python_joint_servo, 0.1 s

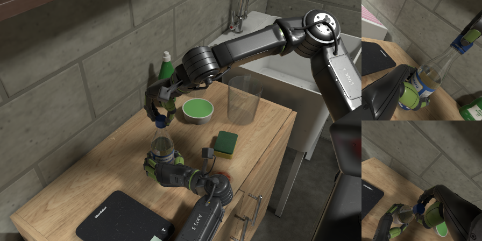R joints 127 32 -111 100 -95 70 -109, 532 -114 1036, 0 0 -100, 100 -4 0, 23, tips 15 27 124, 24 65 125, 6 65 125, -10 40 59, -21 40 54. L joints 50 1 -79 94 -28 -85 159, 543 -125 881, 74 -62 -27, -64 -77 -2, 49, tips 15 -18 124, 20 -81 125, 4 -83 125, -13 -86 121, -28 -86 109. Torso joints 325. Camera 126 379 1598, 43 -61 -67, -82 -57 0
right.servo_j([2.219, 0.559, -1.941, 1.748, -1.651, 1.225, -1.903])
right.gripper.move(0.023)
right.move_thumb(0.015, 0.027, 0.124)
right.move_index(0.024, 0.065, 0.125)
right.move_middle(0.006, 0.065, 0.125)
right.move_ring(-0.010, 0.040, 0.059)
right.move_little(-0.021, 0.040, 0.054)
left.servo_j([0.869, 0.024, -1.380, 1.635, -0.482, -1.485, 2.771])
left.gripper.move(0.049)
left.move_thumb(0.015, -0.018, 0.124)
left.move_index(0.020, -0.081, 0.125)
left.move_middle(0.004, -0.083, 0.125)
left.move_ring(-0.013, -0.086, 0.121)
left.move_little(-0.028, -0.086, 0.109)
torso.move(0.325)

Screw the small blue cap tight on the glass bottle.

right.servo_j([2.264, 0.393, -2.006, 1.656, -1.601, 1.446, -1.475])
right.gripper.move(0.008)
right.move_thumb(0.019, 0.059, 0.111)
right.move_index(0.021, 0.048, 0.119)
right.move_middle(0.005, 0.049, 0.118)
right.move_ring(-0.010, 0.041, 0.058)
right.move_little(-0.021, 0.041, 0.052)
left.servo_j([0.870, 0.024, -1.377, 1.639, -0.477, -1.488, 2.767])
left.gripper.move(0.034)
left.move_thumb(0.018, -0.053, 0.114)
left.move_index(0.020, -0.065, 0.124)
left.move_middle(0.004, -0.072, 0.123)
left.move_ring(-0.012, -0.081, 0.120)
left.move_little(-0.027, -0.083, 0.110)
torso.move(0.324)
